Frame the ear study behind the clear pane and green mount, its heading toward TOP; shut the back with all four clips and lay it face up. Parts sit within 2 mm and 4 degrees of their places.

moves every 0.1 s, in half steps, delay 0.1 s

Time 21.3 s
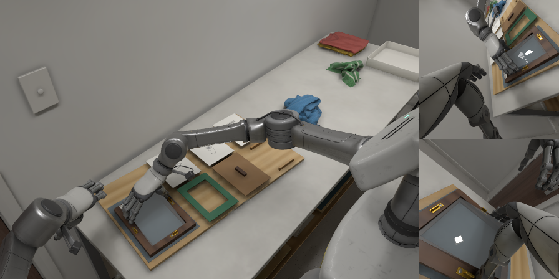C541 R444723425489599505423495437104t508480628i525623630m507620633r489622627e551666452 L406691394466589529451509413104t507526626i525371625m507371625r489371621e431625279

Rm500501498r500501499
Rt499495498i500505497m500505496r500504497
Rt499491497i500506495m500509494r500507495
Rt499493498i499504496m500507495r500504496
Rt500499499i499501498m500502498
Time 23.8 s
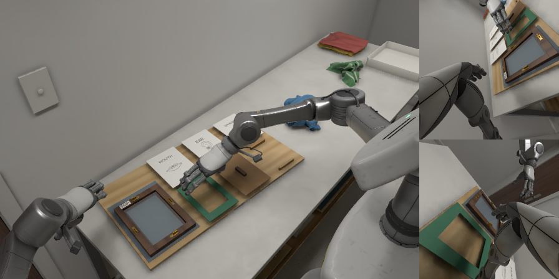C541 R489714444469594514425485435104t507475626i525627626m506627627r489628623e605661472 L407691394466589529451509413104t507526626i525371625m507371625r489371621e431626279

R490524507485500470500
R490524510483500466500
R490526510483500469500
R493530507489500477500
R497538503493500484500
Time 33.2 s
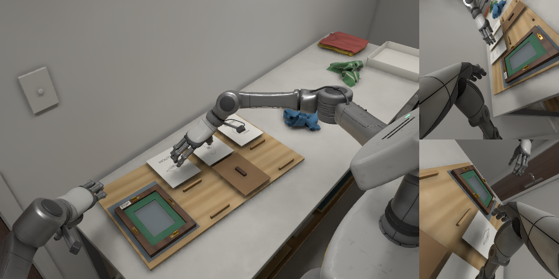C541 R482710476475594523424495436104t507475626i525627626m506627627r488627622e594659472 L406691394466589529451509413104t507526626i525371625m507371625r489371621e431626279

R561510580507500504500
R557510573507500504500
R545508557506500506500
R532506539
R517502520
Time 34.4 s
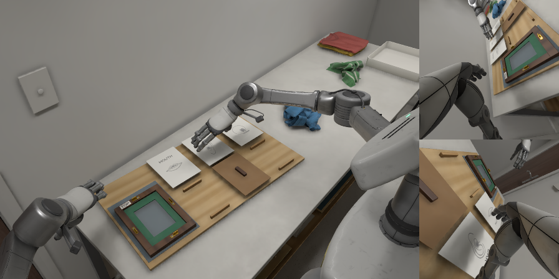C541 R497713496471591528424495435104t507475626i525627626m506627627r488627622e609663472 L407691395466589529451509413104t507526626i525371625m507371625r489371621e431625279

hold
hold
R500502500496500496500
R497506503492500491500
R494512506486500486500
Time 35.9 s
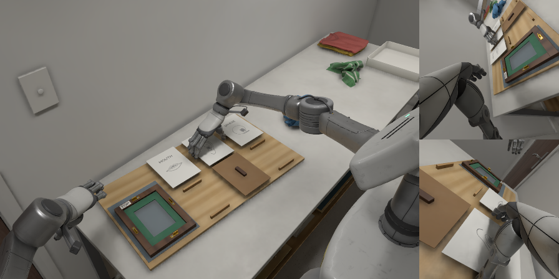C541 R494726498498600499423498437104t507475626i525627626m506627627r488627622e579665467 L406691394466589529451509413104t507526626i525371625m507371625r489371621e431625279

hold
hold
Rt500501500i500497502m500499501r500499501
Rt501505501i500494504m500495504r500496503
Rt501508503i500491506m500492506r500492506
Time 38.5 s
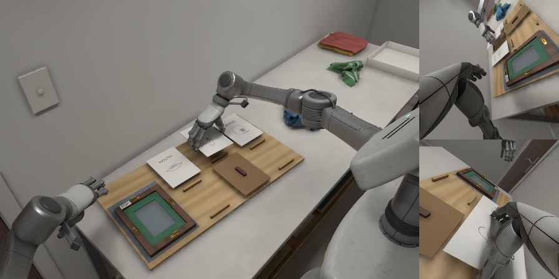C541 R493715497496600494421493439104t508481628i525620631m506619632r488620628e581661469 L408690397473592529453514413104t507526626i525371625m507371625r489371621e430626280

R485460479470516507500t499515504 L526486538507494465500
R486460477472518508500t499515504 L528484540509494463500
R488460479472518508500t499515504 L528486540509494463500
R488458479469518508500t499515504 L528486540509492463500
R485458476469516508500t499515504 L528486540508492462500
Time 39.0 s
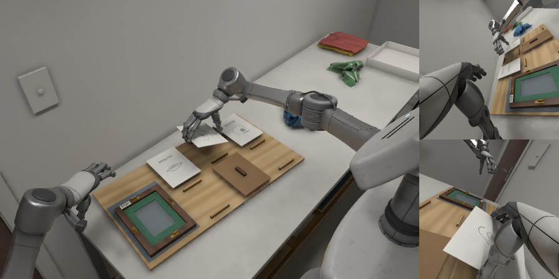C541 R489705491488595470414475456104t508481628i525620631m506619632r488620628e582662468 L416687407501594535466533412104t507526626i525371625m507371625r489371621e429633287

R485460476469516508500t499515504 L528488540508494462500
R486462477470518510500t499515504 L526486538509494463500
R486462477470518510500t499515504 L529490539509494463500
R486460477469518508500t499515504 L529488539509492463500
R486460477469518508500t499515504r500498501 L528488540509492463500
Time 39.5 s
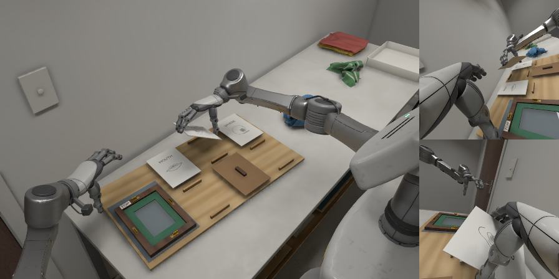C541 R484694485475582449411459479104t508481628i525620631m506619632r488620628e586667468 L424684418530586542485547413104t507526626i525371625m507371625r489371621e428642294

R486462477470518507500t499515504 L526488538509494463500
R486462477472518508500t499515504 L529490539509494463500
R485462476470518510500t499515504r501497501 L529492539509492463500
R486460474470516510500t499515504m500495501 L529490539509492463500
R486460474469516508500t499515504r500497501 L529490539509494463500
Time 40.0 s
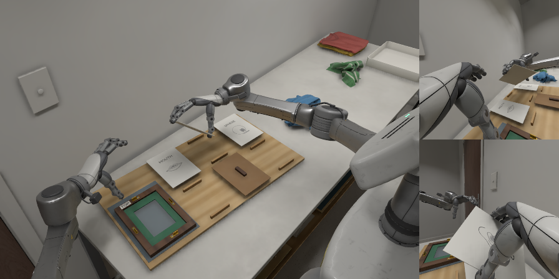C541 R479684479460564434413451506104t508481628i525620631m506619632r489620628e591673467 L432681429553568550508555417104t507526626i525371625m507371625r489371621e429652300

R486462474469518508500t499515504 L529490539509494463500
R486462474470518510500t499515504 L531492540509492463500
R485462476470518510500t499515504e506540483 L532490539509492463500
R485462473469518508500t499515504 L532490539509492463500
R485464473469518508500t499515504 L532492539509492463500
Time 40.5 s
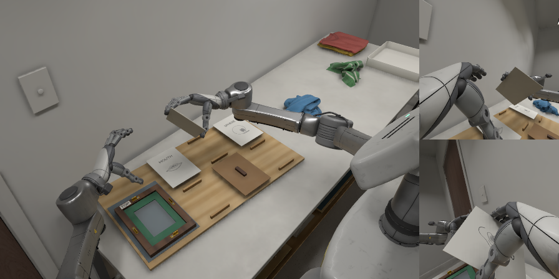C541 R474673473445541427420450532104t508481628i525620631m506619632r489620628e596681465 L440677440569544557531554422104t507526626i525371625m507371625r489371621e432665307

R485462473470516510500t499515504 L532492539509494463500
R485462473470516510500t499515504 L532492539509494463500
R485462473472518508500t499515504 L531492540508492462500
R486462472472518508500t499515504 L532492539508492462500
R486462472472516508500t499515504 L535490539509492463500
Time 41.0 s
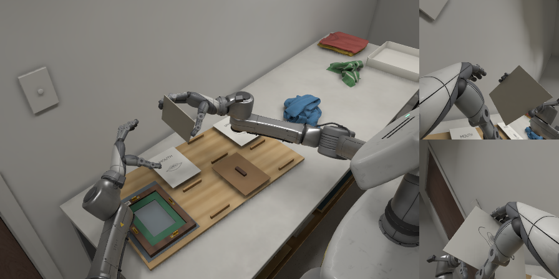C541 R469663466432518429430457557104t508481628i525620631m506619632r489620628e599689461 L448674451576515564552545427104t507526626i525371625m507371625r489371621e439680315

R486466474472516508500t499515504e492520486 L534492537509494466500
R488472479477512505500t499515504e493514490 L525494529506494472500
R492482483484508504500t499515504e492512491 L517494520506496480500
R496488490491504503500t499515504 L511496509503498489500
Rt499515504 L504498501
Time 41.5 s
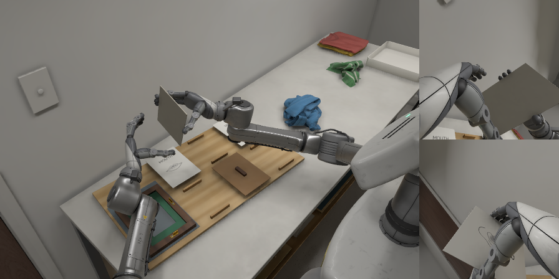C541 R465656461424500435439466572104t508481628i525620631m506619632r489620628e598694458 L454672459574492567565534432104t507526626i525371625m507371625r489371621e450695324

Rt499515504
Rt499515504
Rt499515504r500498500
Rt499515504
Rt499516504 L510496504
Rt499516504r500499500 L524494516501498501500
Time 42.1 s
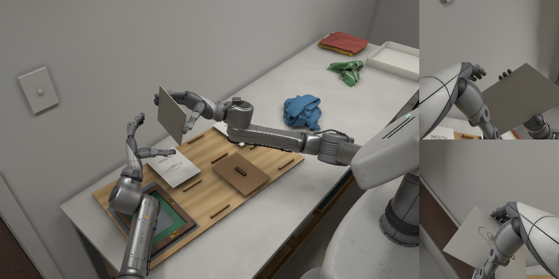C541 R465655462424500435439466572104t508481628i525620631m506619632r489620628e598694458 L454672459574492567565534432104t507526626i525371625m507371625r489371621e451695323

Rt499515504 L534492526
Rt499515504 L536494529500498500500
Rt499515504r500499500 L532492527
Rt499515504 L528494523
Rt499515504i500489503 L521496516
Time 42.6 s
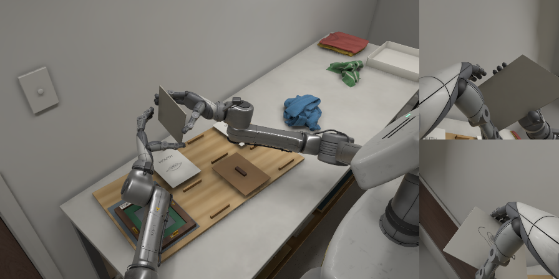C541 R465655462424500435439466572104t508481628i525620631m506619632r489620627e598694458 L462671466573492568566534433104t507526626i525371625m507371625r489371621e455698329

Rt499515504 L511498506
Rt499515504
Rt499515504
Rt499515504 L500498497t501496501i500505504m500503503r500504503
Rt499515504 Lt501493502i500509506m500507505r500507505
Rt499515504 Lt501490504i500511507m500510507r500510507
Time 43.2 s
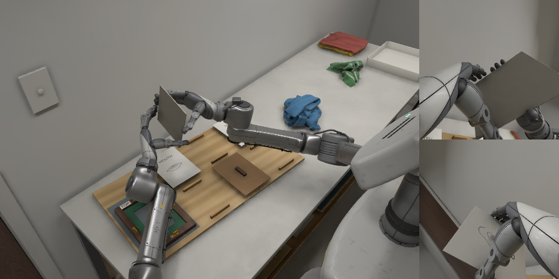C541 R465655462424500435439466572104t508481628i526620631m506619632r489621627e598694458 L464671468573492568566534433104t507525626i525372626m507372626r489372622e457698332

Rt499515504 Lt501490505i500511506m500511506r500510506
Rt499515504 Lt500501500i500502500m500511505r500511505
Rt499515504i499490504 Lt500498500i500506502m500500499r500501500
Rt499515504 Lt500489503i500509503m500499498r500501500
Rt499515504 Lt500481505i500511503m500500498
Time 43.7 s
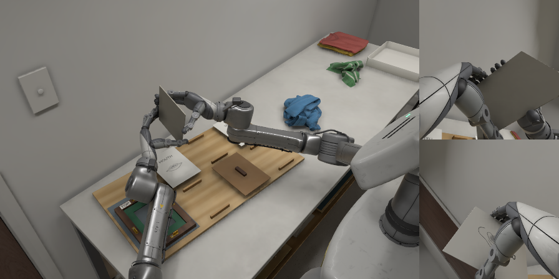C541 R465656461424500435439467572104t508481628i526620631m506618632r489620627e598694458 L464671468573492568566534433104t507523627i525380631m506382633r489382629e457698332

Rt499515504i499489503 Lt500484505i500512504m500504500
Rt499515504 Lt499486504i499513504m500505501r500503501
Rt499515504 Lt499486504r500504501
Rt499515504 Lt499486504
Rt499515504 Lt499486504r500503501
Rt500515504 Lt499486504
Rt500515504 Lt499486504
Rt500515504 L501496496t499486504
Rt500515504 Lt499485504
Rt500515504 Lt499485504
Rt500515504 Lt499486504i500513504
Rt500515504 Lt499486504
Rt500511503i499492503m500496501 Lt499486504
Rt500504501i500497501m500499500r500499500 Lt499485504
Rt500499500i500500499m500501500r500501500 Lt499485504
Rt500499499i500500499m500501499r500501499 Lt499485504
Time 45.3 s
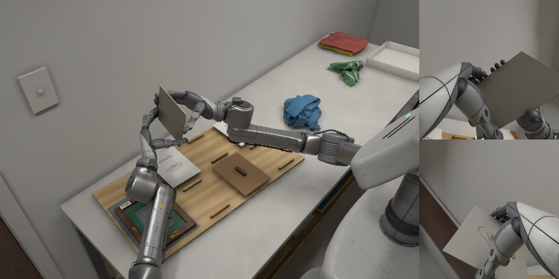C541 R465655462424500435439466572104t508480628i526621630m506620632r489621627e598694458 L464671467573492568566534433104t508519628i525380631m506380631r489380628e457698332

Rt500499499i500501500r500501499 Lt499486504
Rt500499499i500501500m500501499r500502499 Lt499486504
Rt500497499i500503498m500503498r500504498 L500498497t499486504r501502501
Rt499493498i500506496m500508495r500507495 Lt499485504
Rt499492497i499506495m500508494 Lt499485504
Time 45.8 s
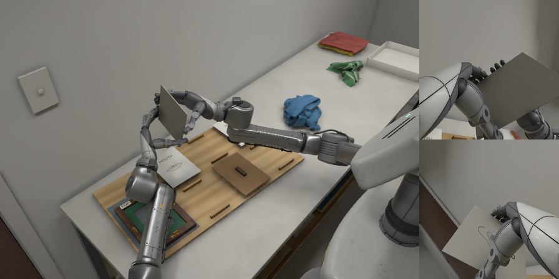C541 R465655462424500435439466572104t507477626i526624628m506622630r488624625e598694458 L464671467573492568566534433104t508519628i525380631m507380631r489380628e457698332

Rt500497499m500505496 Lt499485504r500503501
R504498499 L499498496t499485504
R517498509t500502501 L486500483500500503500t499485504
R532498522503500500500e525492509 L475502471501502507500t499485504i499513504
R548502532510498499500e541480516 L475506469500508517500t499485504
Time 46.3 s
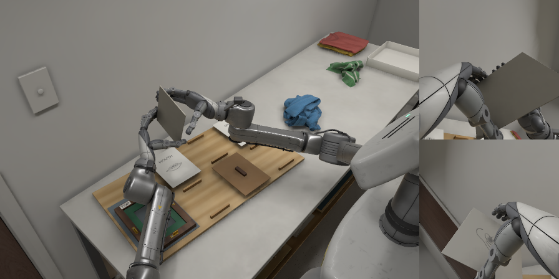C541 R467656463424500435439466572104t507473625i525629624m506628625r488629621e599694458 L462671466573493568566535433104t508519628i525380631m507380631r489380628e456698331

R556508532518494496500e546476516 L481508471498512530500t499485504
R552514519526490495500e538474516 L483508474498514535500t499485504
R540520503533488493500e528470517 L486510474498514538500t499485504
R533520496535486493500 L486510474498514538500t499485504
R531518495535486493500t500501500i500499501m500499501r500499501 L486510474498514538500t499485504
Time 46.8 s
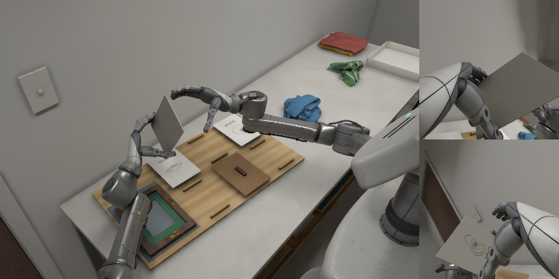C541 R479660468429517432433455559104t507473626i525629624m506629625r488629621e611688462 L457675459578515560547550427104t508519628i525380631m507380631r489380628e445685325

R531518495535486493500i500499500m501500500r500497502 L488510476497516537500t499485504
R531520495535488493500t500505502i500497501m500498500r500495504 L490510476497516537500t499485504
R531520495535488493500t500503501i500498502m500497502r500498502 L489508477498514538500t499485504
R530518493535486493500t501505501i500498502m500496503r500496503 L488510476498514538500t499485504
R530518493537486492500i500497503m500497504r500496503 L490508476498514538500t499485504
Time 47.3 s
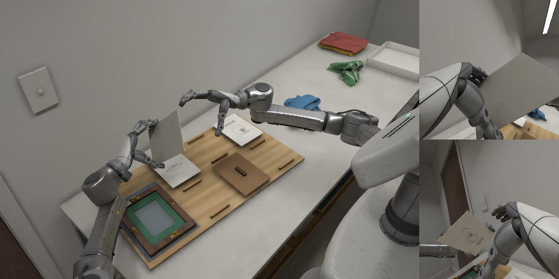C541 R488667467438542434425445535104t507477627i525626626m507626626r489625624e617680466 L454679453576542550519560422104t508519628i525380631m507380631r489380628e438670325

R531520492535486491500t500504501i500496503m500496503r500495503 L490510476498514535500t499485504
R531520492534486492500t500504502i500495503m500495503r500496502 L490510476498514535500t499485504
R531518492535488493500t500504502i500495503m500495503r500495502 L490510476498514538500t499485504
R530520490535488493500t500503502i500495503m500495503r500496502 L490508476498514538500t499485504
R530520490535486493500t500503502i500496503m500495503r500496503 L493510476497514537500t500485504r499502500
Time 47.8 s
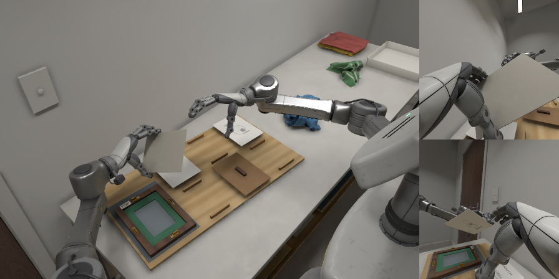C541 R496673466449566445418443508104t508484629i525620631m507619632r489618628e622671469 L451684447563566541488560421104t508519628i525380631m507380631r489380628e435659324

R531520492534486492500t500503502i500495503m500495503r500496502 L492512474497514537500t500485504i498513504
R531520492534488492500t500504502i500494503m500495502r500495502 L493510476498514535500t500485504
R531520492535488493500t500504502i500494502m500495501r500496501 L493510476498514535500t500485504r500501500
R530520490535486493500t501505502i500495501m500495500r500496500 L492512474498514538500t500485504i499513504m501505501
R531522489537486492500m500495500r500496500 L493512476498514538500t499485504
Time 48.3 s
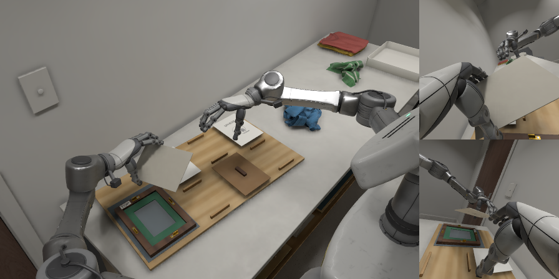C541 R504680465459583463416450481104t509489632i525611635m507611635r489611632e627663470 L448688441543584533461550423104t508519628i524380631m506380631r489379627e433649324

R531520489535488491500t501505501i500496500m500495500r500496500 L493512476498514535500t499486504r500501500
R531520489534488492500t501506500i500495500m500496500r500496500 L493512476498514535500t499486504m500505501
R531522489535486493500t500506501i500497501m500499500r500495500 L495512474497514537500t499485504
R533522490535486493500t500511501i500494501m500497500r500496500 L495514474497514537500t499485504
R530522490534488492500t500502500i500496500m500497500r500498500 L492514474497514537500t499485504
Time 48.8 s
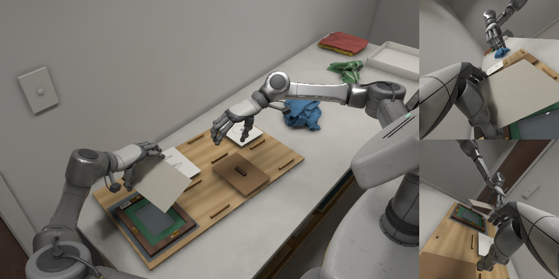C541 R512687464468594488416465458091t510498634i524605636m507605635r489604631e632655471 L445692435517595527437532429104t508519628i524381631m507380631r489379627e432640322

R530524490534488492500t500502499m500495500r500496500 L493520473497516537500t499485504
R531526489535486493500t500502499i500498499m500495500r500495500 L492530474494516534500t499485504
R533532488535486493500t501504500i500496500m500495500r500495500 L495554480490512521500t499485504i500512504
R531542489534488492500t500504500i500498500m500498500r500495500 L496574487484508507500t499485504r500501500
R523564492527490493500t500510500i500495500m500497500r500496500 L496570493484504498500t499486504
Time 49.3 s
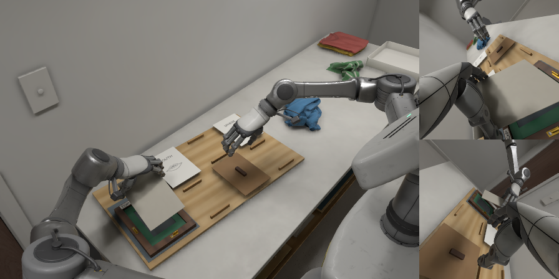C541 R521695463473595515420487441078t511504634i524598635m506598635r489597631e637648470 L442702429495598521423510436104t508519628i525381631m507380631r489379627e432634322

R517578495520492495500t500503500i501497500m500497500r500498500 L499550499489502494500t499486504
R510570496t501504500i501495500m500495500r500496500 L500524500493500496500t499486504m499505501r501500500
R507548496t500501500i500499500m500499500 Lt499485504
R501524496501500501500t500506500i500497500m500499500 Lt499485504i499511503
Rt500501500m500499500 Lt499485504m500505501r499501500
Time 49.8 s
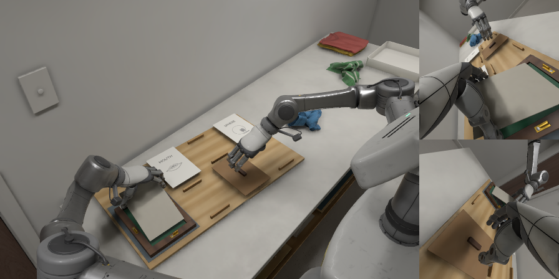C541 R524711463475594525423497436066t512511634i525593635m506594635r489591631e638652469 L441712429498599514423507437104t508515629i525386633m506380631r490378626e433640327

Rt500502500i500498500 Lt499486503i499510504m500507502r499502501
Rt500498500m500497500 Lt499491502i500508504m500507503
Rm500498500 Lt498512497i501497500m500497500r500499500
R501498499 Lt498511499m500498501r500502502
Lt499507500m500501501r500504503
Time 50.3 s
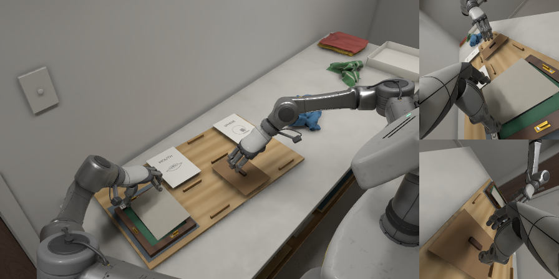C541 R524711463475594525423496436063t512511634i525591635m506591635r489591631e638652469 L441712429498599514423507437103t509509632i525394637m506386633r489379627e433640327

R500498497 Lt500498502i500496499r500505503
Lt500496501m500499500r500506503
Lt500493502i500501500m500499500r500505502
Lt501487503i500495498m500497500r500503501
Lt506459504i501481492m500486498r499494498
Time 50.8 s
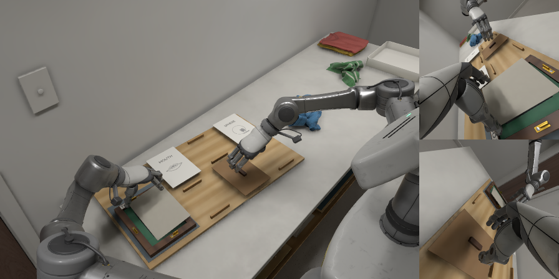C541 R524711463475594525423496436064t512511634i525591635m506591635r489591631e638652469 L441712429498599514423507437102t509507634i525391636m506386635r489387631e433640327

Lt512427493i503465480m499471494r497483495
Lt518408469i503467477m499458481r495472487
Lt515429464i503473476m498466479r494471482
Li502486486r496480486
Li501494493m499493492r498491493
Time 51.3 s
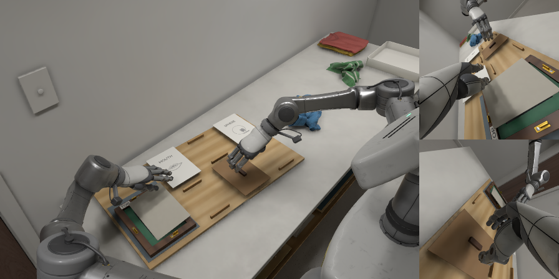C541 R524711463475594525423496436064t512511634i525591635m506591635r489591631e638652469 L441712429498599514423507437043t528403609i529348609m505339615r483354615e433640327

Lt500498497i497509509m500504503r499499499
Lt498511501i490538527m499539522r500523514
Lt496529498i489573531m500592513r504572514
Lt493548488i494582517m502601472r507599478
Lt495543484i499559502m503568446r506574449
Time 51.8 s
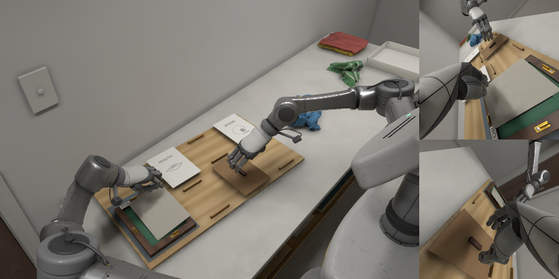C541 R524711463475594525423496436064t512511634i525591635m506591635r489591631e638652469 L441712429498599514423507437000t526418605i517399637m504410632r484405629e433640327

Li502530497r503530454
Lt500505491i500509498
Lt500503498i500505499r501501493
Rt500501500i500498500m500499500r500499500 Lm500500499r500500494
Rt500502500i500499500r500497500 L499500501501494499500i501505499r500499495
